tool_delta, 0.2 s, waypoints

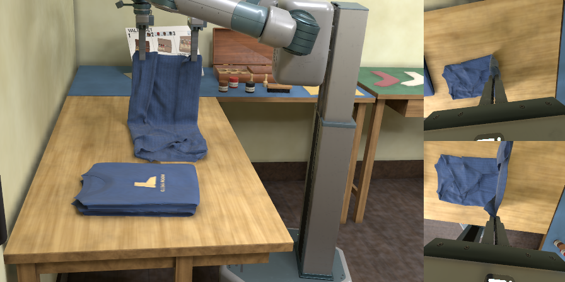R -50 422 1946, 0 100 0, -14 0 99, 4. L -250 422 1916, 1 100 0, -14 0 99, 5. Base. Camera 710, 2 37 93, 100 -5 0

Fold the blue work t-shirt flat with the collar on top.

R496529500499500503496 L496535500500501503495 B496511510
